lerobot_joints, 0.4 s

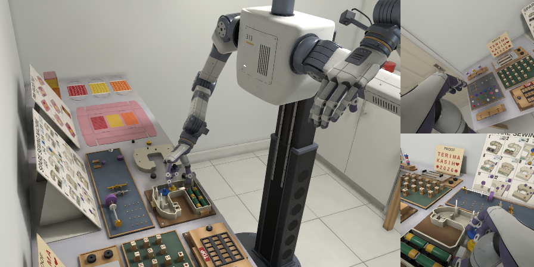R joints -3 34 -49 114 -10 -39 80, 393 -46 54, 12 52 -84, 99 -5 11, 36, tips 15 12 124, 15 82 125, 6 43 74, -10 40 64, -21 39 59. L joints -49 74 100 122 96 -102 17, 320 473 535, 0 0 -100, -100 0 0, 96, tips 15 12 123, 21 -106 124, 4 -106 125, -13 -107 122, -28 -104 102. Torso joints 835. Base. Camera 939 921 859, -48 -74 -48, -85 53 4
{"right_j1.pos": -2.7, "right_j2.pos": 34.3, "right_j3.pos": -48.6, "right_j4.pos": 113.6, "right_j5.pos": -10.3, "right_j6.pos": -38.9, "right_j7.pos": 80.5, "right_grip.pos": 37, "right_thumb_x.pos": 15.2, "right_thumb_y.pos": 11.7, "right_thumb_z.pos": 124.3, "right_index_x.pos": 15.1, "right_index_y.pos": 81.8, "right_index_z.pos": 125.4, "right_middle_x.pos": 6.2, "right_middle_y.pos": 43.2, "right_middle_z.pos": 73.6, "right_ring_x.pos": -10.0, "right_ring_y.pos": 39.7, "right_ring_z.pos": 64.2, "right_little_x.pos": -21.3, "right_little_y.pos": 38.9, "right_little_z.pos": 59.1, "left_j1.pos": -49.2, "left_j2.pos": 74.5, "left_j3.pos": 99.9, "left_j4.pos": 121.5, "left_j5.pos": 96.2, "left_j6.pos": -102.1, "left_j7.pos": 16.6, "left_grip.pos": 100, "left_thumb_x.pos": 15.0, "left_thumb_y.pos": 12.0, "left_thumb_z.pos": 123.1, "left_index_x.pos": 21.1, "left_index_y.pos": -105.7, "left_index_z.pos": 124.2, "left_middle_x.pos": 4.0, "left_middle_y.pos": -106.2, "left_middle_z.pos": 125.3, "left_ring_x.pos": -12.6, "left_ring_y.pos": -106.9, "left_ring_z.pos": 121.5, "left_little_x.pos": -28.2, "left_little_y.pos": -104.4, "left_little_z.pos": 102.2, "t1.pos": 835.0, "forward.pos": 0.0, "left.pos": 0.0, "turn_left.pos": 0.0}

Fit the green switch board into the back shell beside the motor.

{"right_j1.pos": -1.6, "right_j2.pos": 35.5, "right_j3.pos": -49.4, "right_j4.pos": 116.1, "right_j5.pos": -9.4, "right_j6.pos": -41.2, "right_j7.pos": 81.1, "right_grip.pos": 37, "right_thumb_x.pos": 15.2, "right_thumb_y.pos": 11.8, "right_thumb_z.pos": 124.3, "right_index_x.pos": 15.1, "right_index_y.pos": 81.9, "right_index_z.pos": 125.4, "right_middle_x.pos": 6.2, "right_middle_y.pos": 43.2, "right_middle_z.pos": 74.5, "right_ring_x.pos": -10.0, "right_ring_y.pos": 40.5, "right_ring_z.pos": 65.8, "right_little_x.pos": -21.0, "right_little_y.pos": 38.8, "right_little_z.pos": 59.3, "left_j1.pos": -49.2, "left_j2.pos": 74.4, "left_j3.pos": 99.8, "left_j4.pos": 121.6, "left_j5.pos": 96.2, "left_j6.pos": -102.0, "left_j7.pos": 16.6, "left_grip.pos": 100, "left_thumb_x.pos": 15.0, "left_thumb_y.pos": 12.0, "left_thumb_z.pos": 123.1, "left_index_x.pos": 21.1, "left_index_y.pos": -105.7, "left_index_z.pos": 124.2, "left_middle_x.pos": 4.0, "left_middle_y.pos": -106.2, "left_middle_z.pos": 125.3, "left_ring_x.pos": -12.6, "left_ring_y.pos": -106.9, "left_ring_z.pos": 121.5, "left_little_x.pos": -28.2, "left_little_y.pos": -104.4, "left_little_z.pos": 102.2, "t1.pos": 835.7, "forward.pos": 0.0, "left.pos": 0.1, "turn_left.pos": 0.0}
